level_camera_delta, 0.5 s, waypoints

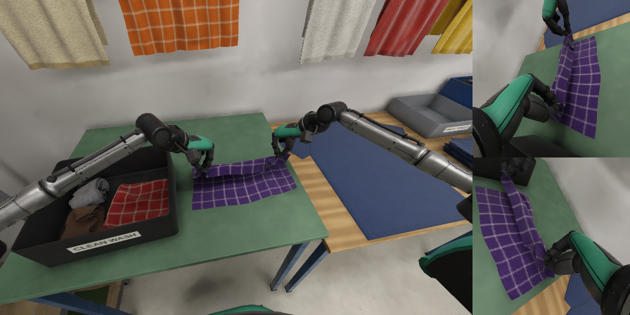R 155 449 474, 0 100 0, -79 0 61, 0, tips 17 40 125, 24 50 125, 7 49 126, -10 43 56, -22 42 51. L -96 438 400, 0 100 1, -66 0 -75, 0, tips 15 -35 124, 23 -48 124, 6 -47 125, -10 -43 56, -22 -42 51. Base. Head -12 43. Camera 1417, 0 70 71, 100 -1 0

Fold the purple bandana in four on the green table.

R508548469500499501500t498510496i498497499m499493497r500500500l501499500 L509556460500499500500t501494498i500502500m500504498r500500500l501501500 B500500500
